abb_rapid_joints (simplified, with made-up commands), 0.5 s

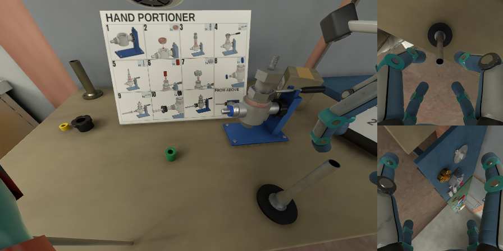R joints 21 90 -15 139 45 -80 95, 433 -428 1230, 72 -27 -64, 48 -48 74, 126, tips 0 -73 123, 72 0 123, 0 72 123, -72 0 123. L joints 77 4 -66 91 74 -100 -63, 323 -85 1109, 0 0 -100, 95 33 0, 54, tips 0 33 123, 34 0 123, 0 -34 123, -33 0 123. Torso joints 628. Base. Head 30 43. Camera 148 41 1228, 63 36 -68, 50 -87 0
T_ROB_R: MoveAbsJ [20.8,89.7,-15.4,138.8,44.7,-80.4,95.4], v10, fine, tool0;
T_ROB_R: g_MoveTo 126.1;
T_ROB_R: Set_thumb [0.0,-72.6,123.2];
T_ROB_R: Set_index [72.4,0.0,123.3];
T_ROB_R: Set_middle [0.0,72.4,123.3];
T_ROB_R: Set_ring [-72.4,0.0,123.3];
T_ROB_L: MoveAbsJ [77.2,3.9,-65.6,91.2,74.1,-100.0,-63.3], v10, fine, tool0;
T_ROB_L: g_MoveTo 53.6;
T_ROB_L: Set_thumb [0.0,33.3,122.7];
T_ROB_L: Set_index [33.9,0.0,123.2];
T_ROB_L: Set_middle [0.0,-33.7,122.7];
T_ROB_L: Set_ring [-33.3,0.0,122.8];
Set_torso [628.5];
Set_base [0.0,0.0,0.0];
Set_head [29.7,43.0];

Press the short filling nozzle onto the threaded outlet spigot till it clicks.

T_ROB_R: MoveAbsJ [20.6,89.9,-15.2,138.8,44.9,-80.3,95.4], v10, fine, tool0;
T_ROB_R: Set_middle [0.0,72.3,123.3];
T_ROB_L: MoveAbsJ [75.2,3.7,-67.8,90.5,72.0,-97.9,-64.0], v50, fine, tool0;
T_ROB_L: g_MoveTo 43.5;
T_ROB_L: Set_thumb [0.0,27.2,122.7];
T_ROB_L: Set_index [26.6,0.0,123.3];
T_ROB_L: Set_middle [0.0,-28.0,122.7];
T_ROB_L: Set_ring [-27.1,0.0,122.8];
